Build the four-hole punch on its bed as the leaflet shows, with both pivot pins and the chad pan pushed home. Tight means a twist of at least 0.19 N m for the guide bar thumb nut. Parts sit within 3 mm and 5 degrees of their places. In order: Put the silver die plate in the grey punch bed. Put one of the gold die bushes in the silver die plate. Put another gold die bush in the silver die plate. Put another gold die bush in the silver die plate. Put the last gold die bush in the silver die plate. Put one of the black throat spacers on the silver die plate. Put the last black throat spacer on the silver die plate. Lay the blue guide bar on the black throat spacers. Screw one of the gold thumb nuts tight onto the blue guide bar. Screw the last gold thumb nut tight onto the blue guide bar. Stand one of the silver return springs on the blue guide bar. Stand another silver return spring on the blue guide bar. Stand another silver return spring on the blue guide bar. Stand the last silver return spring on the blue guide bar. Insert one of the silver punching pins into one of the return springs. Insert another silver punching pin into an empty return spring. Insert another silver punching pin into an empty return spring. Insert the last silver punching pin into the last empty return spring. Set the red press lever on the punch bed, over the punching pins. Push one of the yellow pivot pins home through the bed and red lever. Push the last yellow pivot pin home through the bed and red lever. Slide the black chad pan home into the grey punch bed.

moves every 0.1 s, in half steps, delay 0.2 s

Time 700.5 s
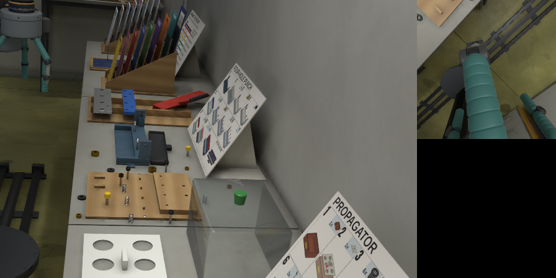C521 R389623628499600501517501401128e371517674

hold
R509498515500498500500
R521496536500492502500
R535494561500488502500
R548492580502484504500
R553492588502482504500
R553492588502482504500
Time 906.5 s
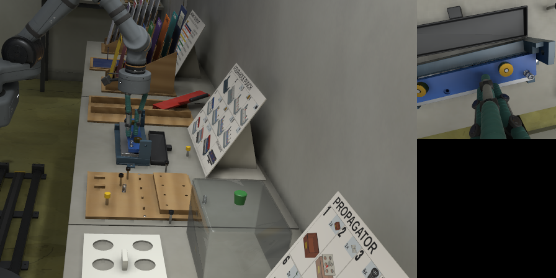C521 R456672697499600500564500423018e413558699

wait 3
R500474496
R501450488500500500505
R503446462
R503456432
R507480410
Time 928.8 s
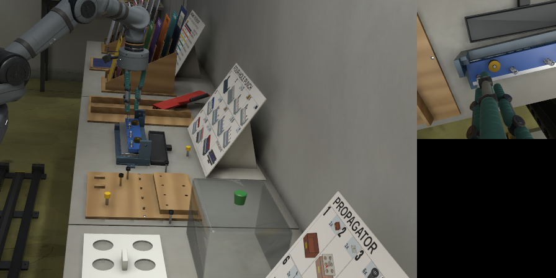C521 R453662728500600500564499423026e413573687

R530506394
R528506396
R532506394
R533506392
R530506394
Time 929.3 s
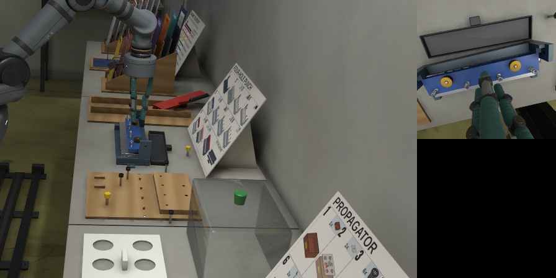C521 R462662699500600500564500423026e416563670

R530506396
R530506396
R532506394
R532506394
R530506394
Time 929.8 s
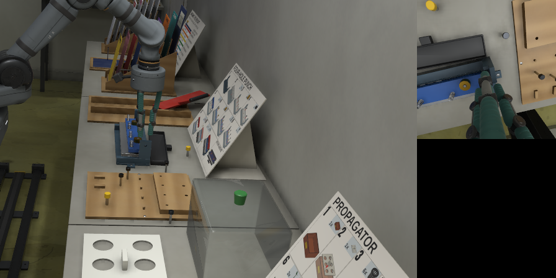C521 R469663673500600500564500423026e420560658

R530506396
R530506396e524506450
R532506396
R530506396
R532506394
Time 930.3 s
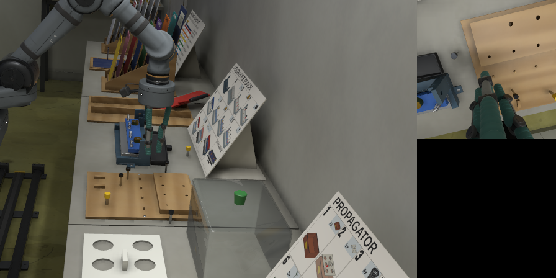C521 R479665642499600500564501423026e429560640

R532506394
R532504396
R530506396
R530506396
R532506396
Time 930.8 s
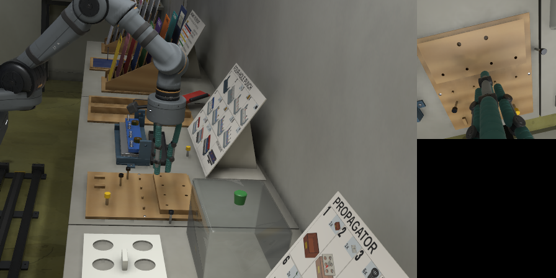C521 R487666616499600500564501423026e436562626

R532506396
R530510400
R522524427
R513536459
R507526487
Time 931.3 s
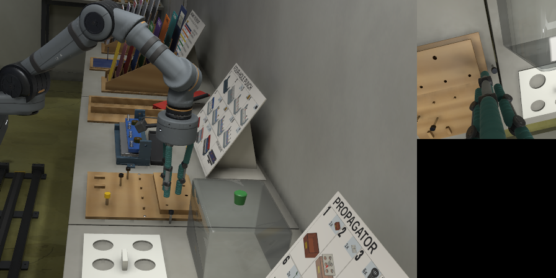C521 R495670587498600500564501423026e446570604

R502508498
hold
hold
R502516502
R502530502
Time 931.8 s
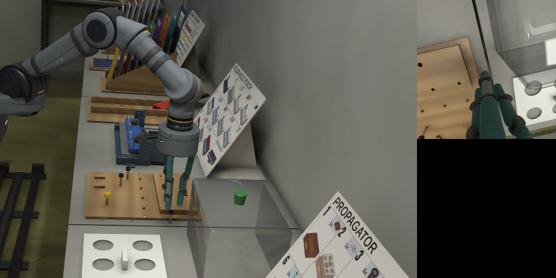C521 R496673585499600500564501423026e447572603

R502530502
R500522500
R500512500
hold
hold
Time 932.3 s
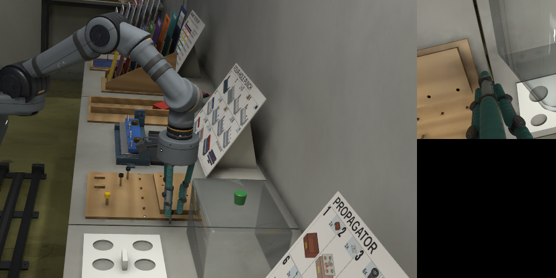C521 R496680585499600500564501423026e449575603

R500500498500502500482
hold
hold
hold
hold
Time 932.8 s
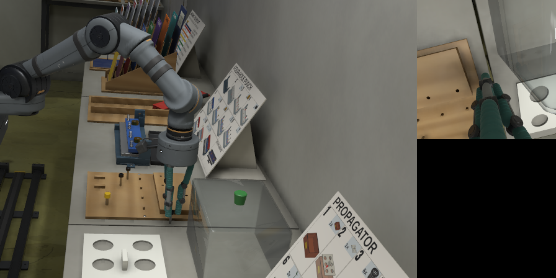C521 R496680585499600500563501422014e449575602

hold
hold
hold
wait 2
R497474508
R492448519
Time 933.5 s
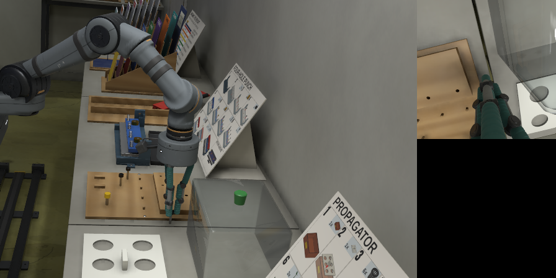C521 R496680585499600500563501422013e449575602

R482444549
R472456578e465466561
R466470596
R464478601
R464482601
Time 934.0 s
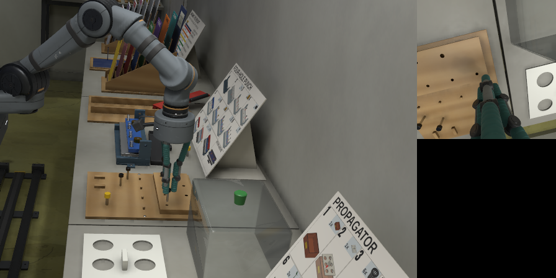C521 R491668600500600500563500422013e440566614

R464484599
R464482601
R464482601
R464482601
R464482601
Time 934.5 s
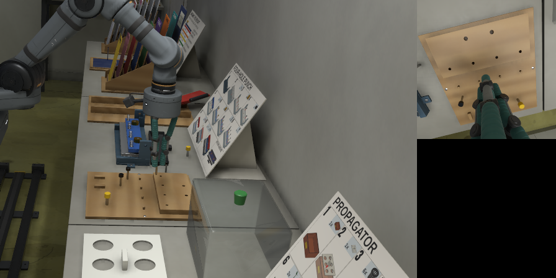C521 R481663628500600499563500422013e430559632

R466482602
R466482600500498500500
R466482600
R464482599
R464482601
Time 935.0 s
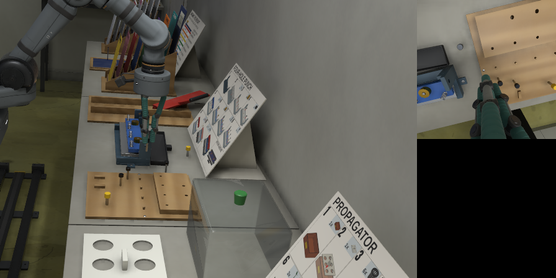C521 R472658656500600499564499423013e420556647

R464482601
R464482601
R466484602
R466492598e480514553
R469504590
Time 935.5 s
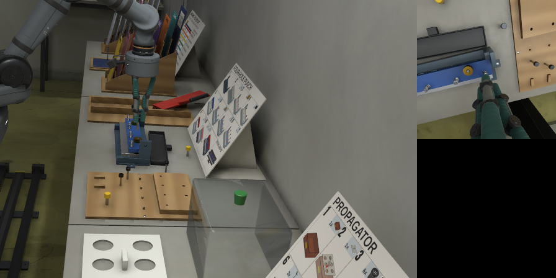C521 R463653681500600498563499423013e413556658

R479524559
R490540527
R500530506
hold
hold
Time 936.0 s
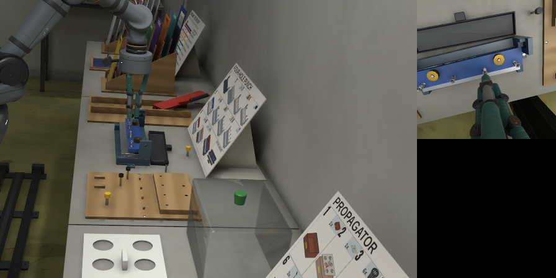C521 R457658697500600498564499423013e411560669

hold
R500500500
R500510500
R498528500
R498540500
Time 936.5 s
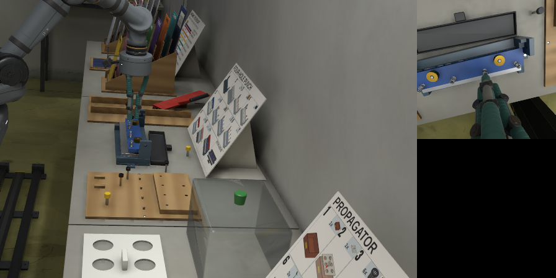C521 R457659697500600499563499423013e411560669

R498540500
R500530500502500500500
R500520498
R502510500
hold
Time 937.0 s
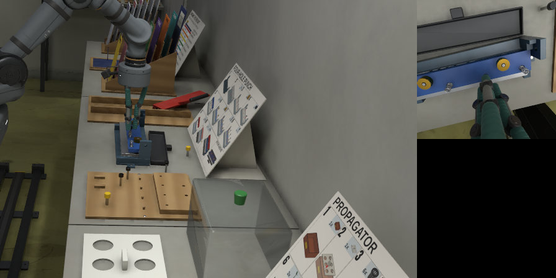C521 R456668697500600500564500423013e413563671

hold
R502504498
R502502498
R504502496
hold
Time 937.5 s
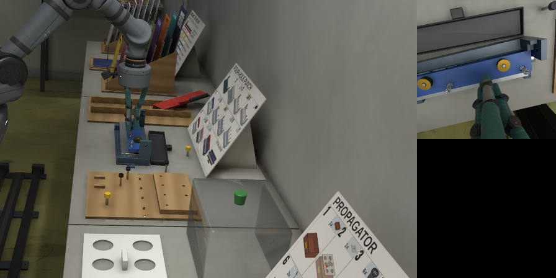C521 R457668697499600500564500423013e414563671

hold
R500502500
hold
R498504500
hold
hold
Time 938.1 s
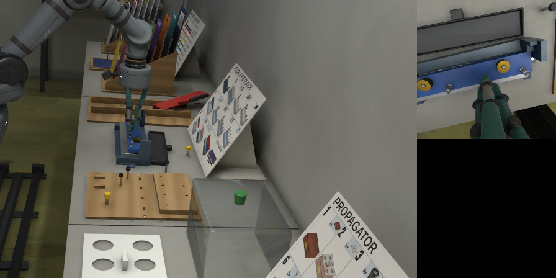C521 R457668697500600500564500423013e414563671

hold
R500504500
R500506500498500502510
R500504500500500502508
R500500500500500500500
hold
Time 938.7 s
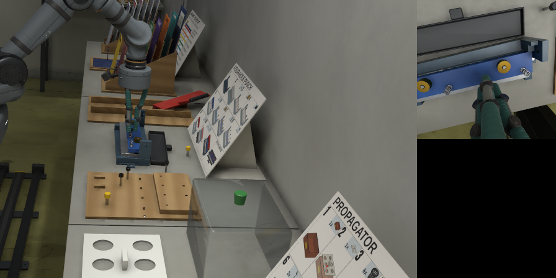C521 R457669697499600499564500423017e414563671

R500500500
hold
hold
hold
hold
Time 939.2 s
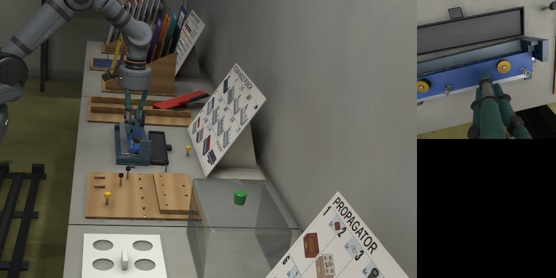C521 R457669697499600499564500423021e414563671

R500476494
R501454484500500500505
R504458454
R506478422
R510496402
R510506400
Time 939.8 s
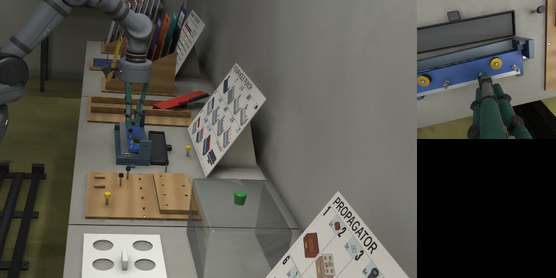C521 R457662692500600499564500423024e412560667

R510510402
R510510402
R510510400
R510512400
R510512402e511500459
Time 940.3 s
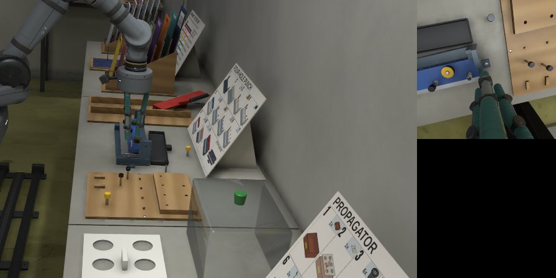C521 R460663663499600500564500423026e414554650

R507516410
R505526438
R503534466
R501524488
R500508498
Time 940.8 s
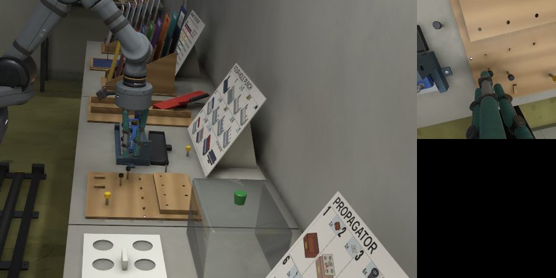C521 R462669641499600500564501423026e419555640

hold
hold
R500518500500500498500
R500532500
R500532500
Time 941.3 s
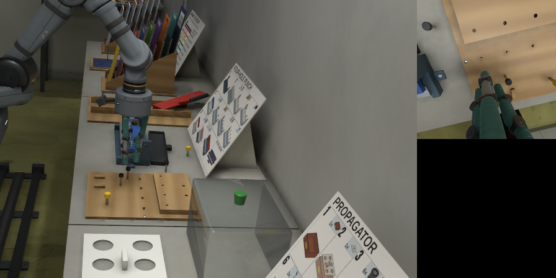C521 R462671640499600500564500423026e420556640

R500524500
R500514500
hold
hold
R500498500500500500483
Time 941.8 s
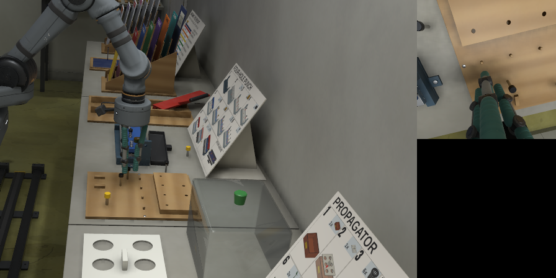C521 R462678640500600500564500423026e423559640

hold
R500500500
hold
hold
hold
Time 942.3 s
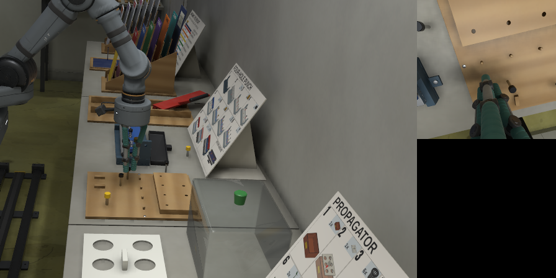C521 R462678640500600500564500423013e423559640

hold
R500500500500500500490
hold
hold
hold
hold
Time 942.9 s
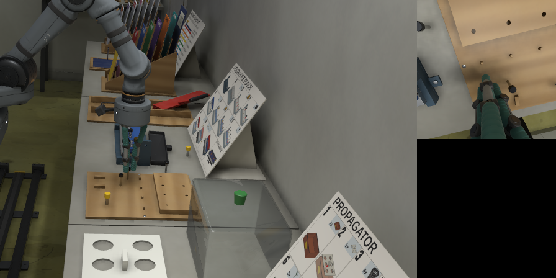C521 R462678640500600500564500423013e423559641

R499482514
R497464532
R495454560
R494456580
R495458590
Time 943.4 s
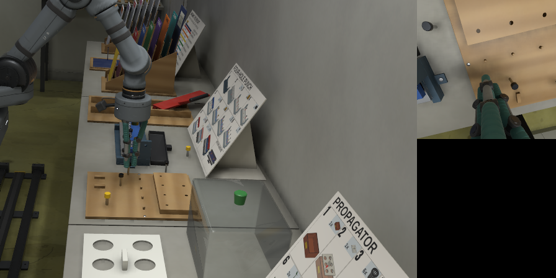C521 R462672645500600500564500423012e419556644

R495456590
R495456590
R495460586
R497476568
R498492546
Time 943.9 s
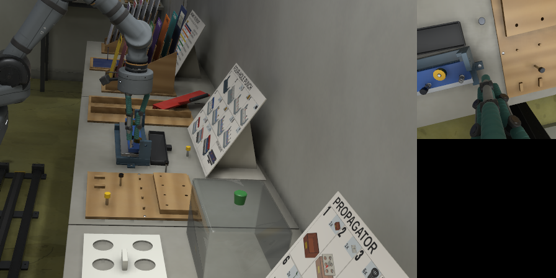C521 R460660669500600499564499423012e412555655

R500500522
hold
R500500500
hold
R500504500
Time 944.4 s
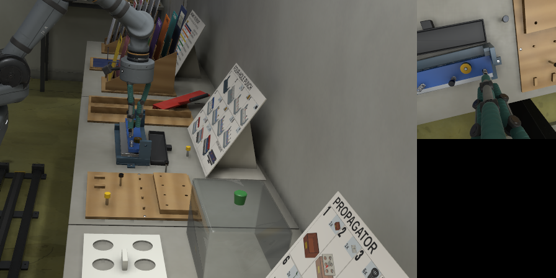C521 R460658677500600499564500423012e412555658

R500520500
R500536498
R500540498
R500536500
R500524500
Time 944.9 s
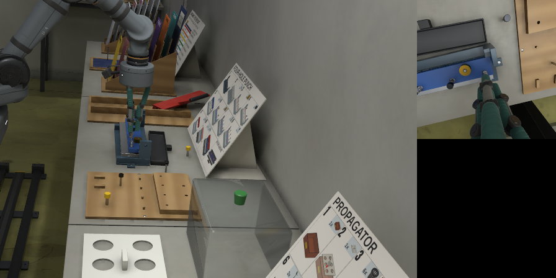C521 R460664677499600499564500423012e414557659

R498516500
hold
R500502498
hold
hold
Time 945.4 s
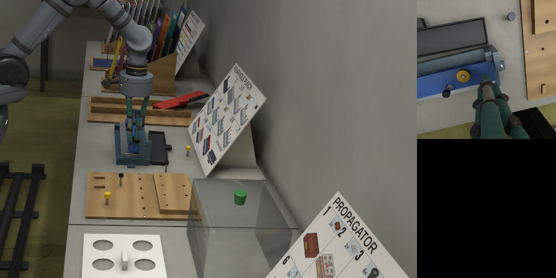C521 R460669677500600500564500423012e415559660

R500502498
R500506498498500500510
R500506498498500500508
R500502500
hold
